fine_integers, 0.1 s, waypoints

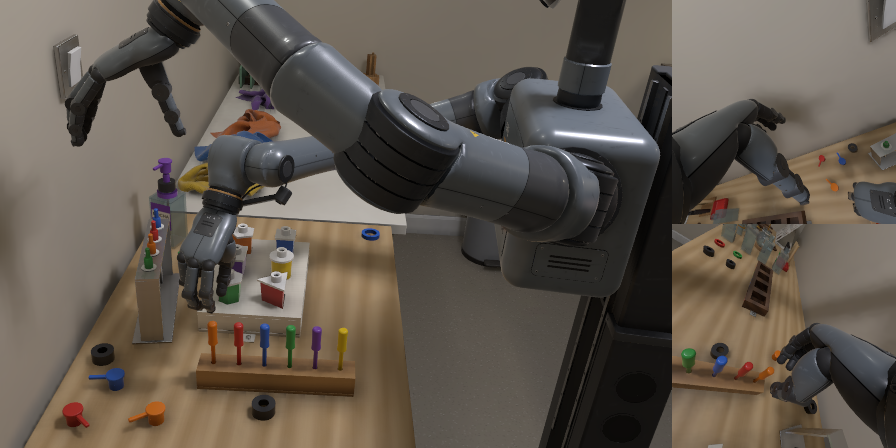R 563 123 161, 0 0 -100, 25 97 0, 29, tips 17 24 123, 26 69 124, 6 70 125, -13 40 66. L 639 201 462, 0 0 -100, -94 -34 0, 96, tips 17 13 122, 29 -106 123, 6 -107 125, -18 -107 121. Base. Camera 278 961 764, 10 -88 -47, -99 -14 6
56255,12272,16137,-3897,-31147,-6,2936,1660,2369,12347,2557,6939,12444,560,6972,12497,-1311,4019,6640,63903,20074,46210,-25724,17994,-69,9600,1686,1264,12196,2906,-10597,12349,560,-10689,12459,-1799,-10703,12099,0,0,0

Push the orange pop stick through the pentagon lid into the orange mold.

56028,13914,14802,-4224,-31203,-26,3017,1670,2342,12346,2568,6854,12445,560,6889,12493,-1315,4018,6651,63894,20034,46215,-25692,18029,-69,9600,1684,1262,12196,2906,-10597,12349,560,-10689,12459,-1799,-10703,12099,71,-1,-1
